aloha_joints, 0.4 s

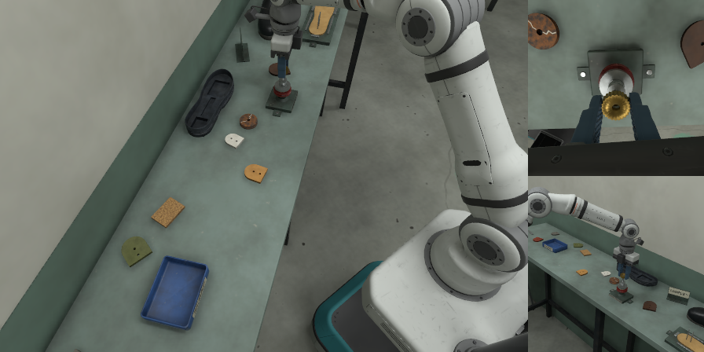R joints 0 39 72 0 69 -39, 700 0 120, -1 -1 -100, 64 -77 0, 28. Torso joints 444. Camera 105 509 736, 46 -33 -82, -60 -80 -1
[-0.002, 0.684, 1.253, -0.006, 1.212, -0.689, 0.26, 0.444]

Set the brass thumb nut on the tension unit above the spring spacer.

[-0.002, 0.690, 1.261, -0.006, 1.198, -0.688, 0.18, 0.444]
